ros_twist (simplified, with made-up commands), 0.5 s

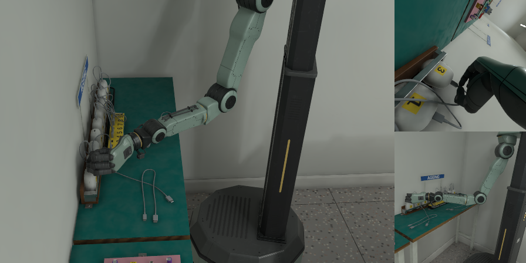R 571 549 133, 97 23 -8, -23 97 -2, 0, tips 22 45 128, 25 67 130, 8 52 87, -13 49 76. Base. Camera 44 1732 1114, 11 -82 -56, -99 -15 4

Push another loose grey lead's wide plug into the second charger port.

twist: {linear: {x: -0.012, y: -0.002, z: 0.004}, angular: {x: 0.00, y: 0.00, z: 0.00}}
gripper: {position: 0.005}
thumb: {thumb_x: 0.000, thumb_y: -0.001, thumb_z: 0.000}
index: {index_x: 0.000, index_y: 0.004, index_z: 0.000}
middle: {middle_x: -0.002, middle_y: 0.000, middle_z: 0.002}
ring: {ring_x: 0.000, ring_y: -0.002, ring_z: 0.003}
cmd_vel: {linear: {x: 0.000, y: 0.000}, angular: {z: 0.000}}
